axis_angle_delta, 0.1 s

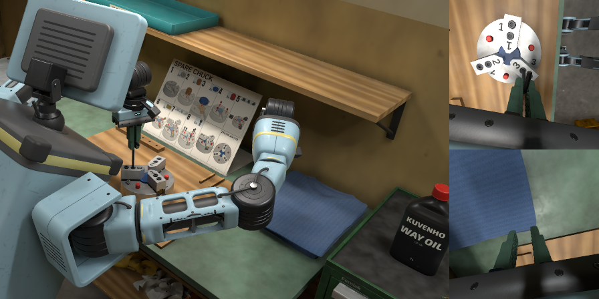R 601 -321 162, 0 -1 -100, -100 -1 0, 22. L 401 19 190, -1 -3 -100, -97 24 1, 6. Base. Camera -377 -901 893, 69 52 -50, 65 -75 11

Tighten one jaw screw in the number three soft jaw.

right position: 0.0 0.0 0.0
left position: 0.1 0.0 0.0; rotation: 0.00 0.00 1.00 30.0; gripper: 0.0
base: 0.0 0.0 0.0
